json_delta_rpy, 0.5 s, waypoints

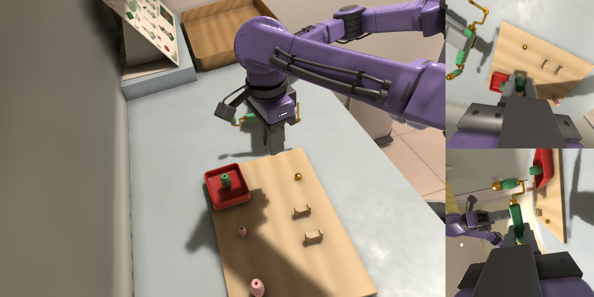R 540 51 109, -8 100 -2, -1 -2 -100, 19. L 525 182 149, 0 0 -100, -52 85 0, 21. Base. Camera 476 623 604, 23 -67 -71, -97 -15 -18

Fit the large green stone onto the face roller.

{"right": {"position": {"x": 0.0, "y": -0.1, "z": 0.4}, "grip": 0.00}, "left": {"position": {"x": -49.3, "y": -132.0, "z": 40.7}, "rotation": {"roll": -0.3, "pitch": 0.5, "yaw": -3.7}, "grip": 0.14}, "base": {"forward": 0.2, "left": 0.0, "turn_left": 0.0}}
